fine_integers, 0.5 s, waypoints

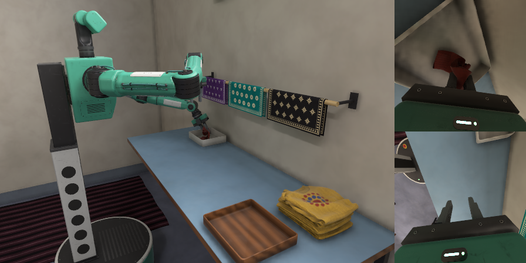R 545 -228 364, 1 1 -100, 100 1 1, 40. L 769 64 63, 35 -34 -87, 63 -61 49, 15. Base. Camera -67 -1464 637, 42 85 -31, 89 -45 -3
54496,-22793,36351,-22110,-22256,-199,4017,76892,6423,6293,24445,10352,2688,1463,0,0,0

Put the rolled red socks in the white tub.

54480,-22773,36354,-22111,-22260,-197,4017,77806,5226,4283,23248,9783,3360,989,6,-18,1
